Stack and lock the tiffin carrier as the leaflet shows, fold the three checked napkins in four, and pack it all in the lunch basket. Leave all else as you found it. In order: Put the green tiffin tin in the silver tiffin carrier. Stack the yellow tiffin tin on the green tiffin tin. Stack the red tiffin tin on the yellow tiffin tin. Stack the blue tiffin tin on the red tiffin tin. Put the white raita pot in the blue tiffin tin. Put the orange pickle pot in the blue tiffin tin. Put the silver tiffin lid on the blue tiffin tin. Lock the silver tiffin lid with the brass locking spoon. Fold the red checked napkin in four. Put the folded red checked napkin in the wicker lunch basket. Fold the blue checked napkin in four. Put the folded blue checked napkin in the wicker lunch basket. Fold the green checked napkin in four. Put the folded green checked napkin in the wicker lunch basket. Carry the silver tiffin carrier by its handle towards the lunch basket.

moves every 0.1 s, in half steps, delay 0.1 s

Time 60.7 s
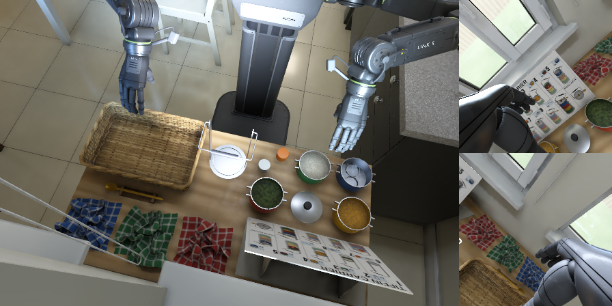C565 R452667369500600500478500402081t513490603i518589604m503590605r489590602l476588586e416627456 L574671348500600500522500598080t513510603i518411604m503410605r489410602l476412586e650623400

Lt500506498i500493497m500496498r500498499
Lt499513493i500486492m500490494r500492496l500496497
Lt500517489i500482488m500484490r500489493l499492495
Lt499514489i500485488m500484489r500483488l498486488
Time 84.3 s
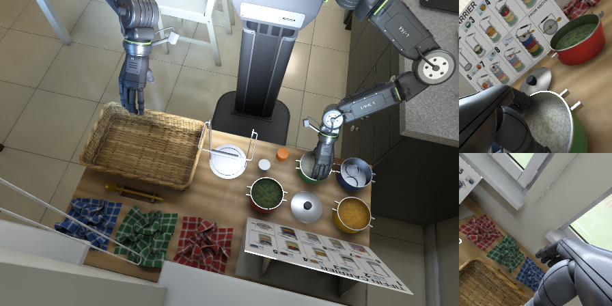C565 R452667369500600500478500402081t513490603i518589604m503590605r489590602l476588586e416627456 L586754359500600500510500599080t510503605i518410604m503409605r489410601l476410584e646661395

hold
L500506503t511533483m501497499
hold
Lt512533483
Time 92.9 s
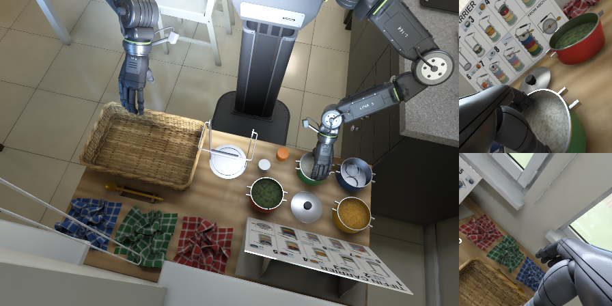C565 R452667369500600500478500402081t513490603i518589604m503590605r489590602l476588586e416627456 L586754359500600500510500600080t510501605i517408603m503407603r490407600l476409583e645661394

L502504504t509536480i500496498m501489496r494472481l500498499
Lt508536481i500497499m501492498r493474484l500500501
L502506507t509536480i500495497m501488496r493472481l500498498
Lt508537480i500495497m501489496
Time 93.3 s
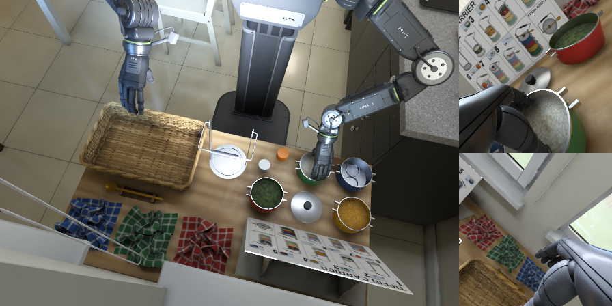C565 R452667369500600500478500402081t513490603i518589604m503590605r489590602l476588586e416627456 L586754359500600500510500600080t509501605i517408603m503406603r490407600l476408583e645661394

L504506508t506536480i500498498m501489495
L502506510t507538479i500497498m501488495l500501500
Li500499500r493472480l500498498
L504506508t507543474i500494496m501483490r494471477l500494496
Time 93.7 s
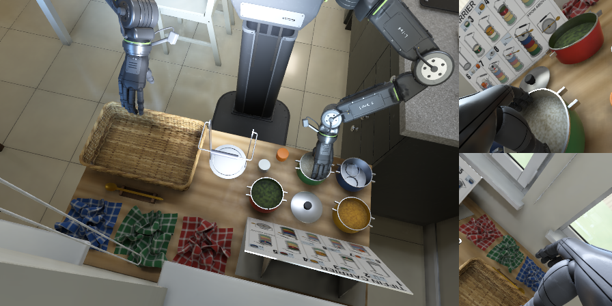C565 R452668369500600500478500402081t513490603i518589604m503590605r489590602l476588586e416627456 L586754360500600500510500599080t508499606i517404600m503405602r490405599l477411585e645661394

Lt507542472i500493495m501481488l499489491
Lt506543472i500492494m501480487r494471477
Lt504544472i501492495m500480488r494470476
Lt504544474i501492495m500482490r495473479
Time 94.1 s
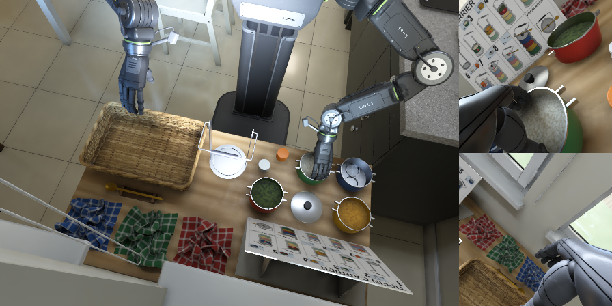C565 R452667369500600500478500402081t513490603i518589604m503590605r489590602l476588586e416627456 L586755361500600500510500599080t507497605i517402598m504402598r490403597l476401577e645662395

Lt506533486i501496498m499492497r499488493
Lt506526491i501500500m499497500r500493496
Lt506516496i500504502m499500501r500494497
Lt505505499i500506503m499500501
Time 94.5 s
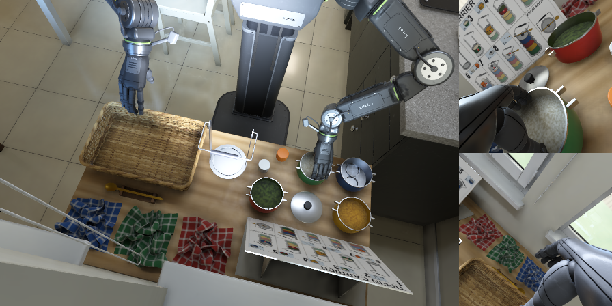C565 R452667369500600500478500402081t513490603i518589604m503590605r489590602l476588586e416627456 L586755361500600500510500599080t507497606i518403598m505403598r490403597l476400576e645662395

Lt505511497i500502501m499498500
Lt504517495i500497499m499497499
L500500503t504522494i500494498m499496499
L502494504t504523493i500495498m499495499
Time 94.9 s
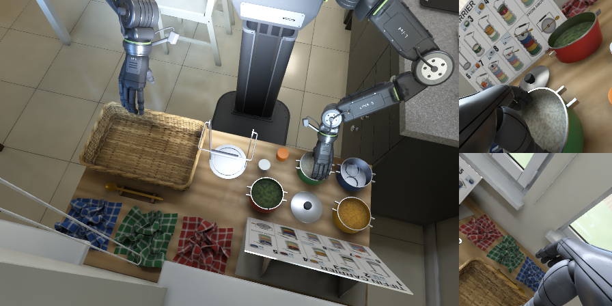C565 R452667369500600500478500402081t513490603i518589604m503590605r489590602l476588586e416627456 L586755360500600500510500599079t508496605i518403599m505404599r490404597l476400576e646662395

L500490506t504525493i500496498m499494498
L500484503t503524492
L499482502t503524492
L500482503
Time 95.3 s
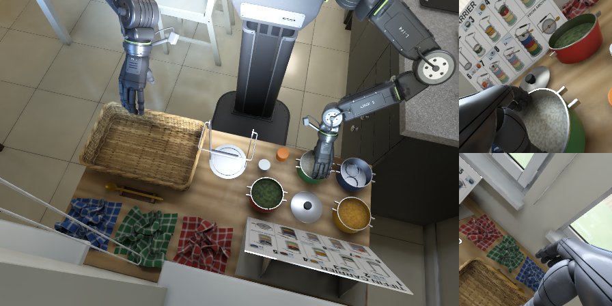C565 R452667369500600500478500402081t513490603i518589604m503590605r489590602l476588586e416627456 L586753361500600500510500599080t510499604i517404599m505405600r490406598l476400576e646661395

L500484503i500494497
L502488501t502523492
hold
Lt502523492m499493498r499490495
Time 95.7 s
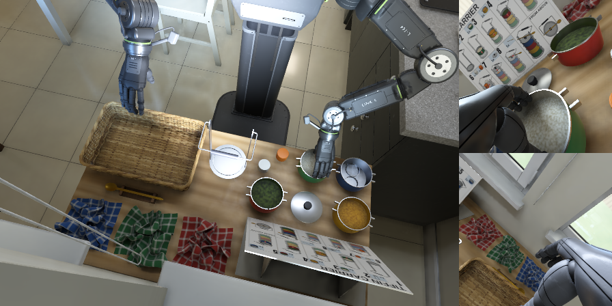C565 R452667369500600500478500402081t513490603i518589604m503590605r489590602l476588586e416627456 L587751361500600500510500599080t510500604i517404599m505404599r491406598l476400576e647660396

hold
Lt502523492
L500500503
L500504503
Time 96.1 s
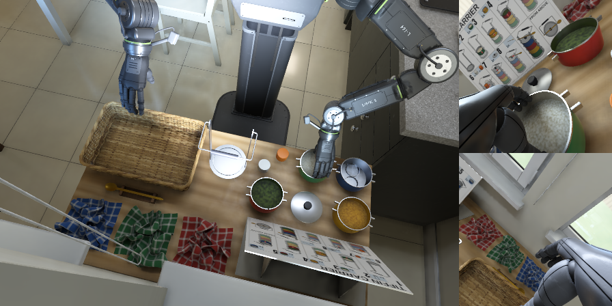C565 R452667369500600500478500402081t513490603i518589604m503590605r489590602l476588586e416627456 L587751361500600500510500599080t510501604i517404599m505404599r491407598l476400576e647660396

L499508502
L500510500
L502510501
L502510501
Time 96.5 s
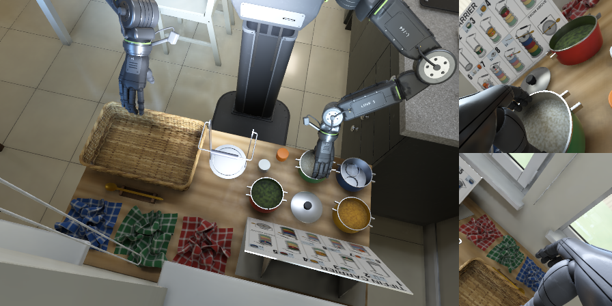C565 R452667369500600500478500402081t513490603i518589604m503590605r489590602l476588586e416627456 L586753361500600500510500599080t510501604i517404599m504404599r491407598l476400576e647661395

L500508503
hold
hold
L499506502m499493498r499491496
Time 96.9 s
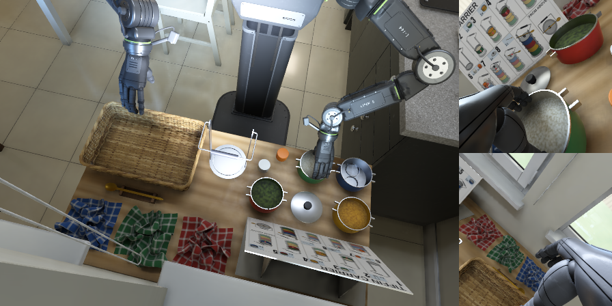C565 R452667369500600500478500402081t513490603i518589604m503590605r489590602l476588586e416627456 L587754361500600499510501600080t510500604i516404599m504404599r490406598l476400576e646661395

hold
Lt503522492m499494498l500501501
L500504500i502495498m499494499r500492497
Lt503521493i502496499m499496500r500495499l500501501
Lt502517495m499495499r500496500l500504504
Lt502504499i501504501m499499500
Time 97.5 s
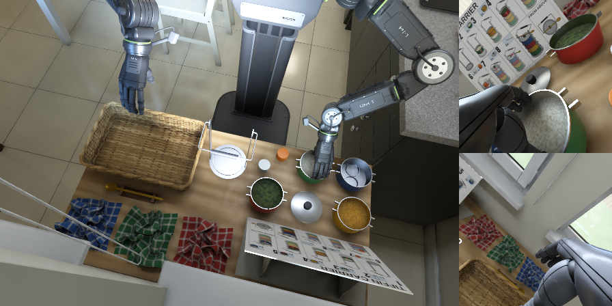C565 R452667369500600500478500402081t513490603i518589604m503590605r489590602l476588586e416627456 L587754361500600499510501600080t510501604i516405600m504405600r490407599l476402578e646662395

Lt503488501i501512503m500504501
L500504500t503481501i500515504m500505502r499499501l500504503
Lt502475499i500517504m500509503
Lt500523496i501492499m500499502
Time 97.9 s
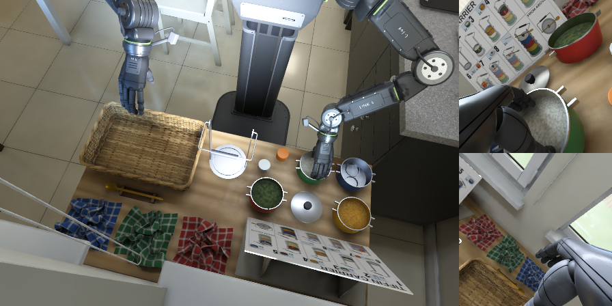C565 R452668369500600500478500402081t513490603i518589604m503590605r489590602l476588586e416627456 L586754360500600500510500599055t513483605i517420604m504411602r490406600l476408583e646662395

Li501487498
hold
Lt500516496m500497500
Lt501517496m500495500r500497498
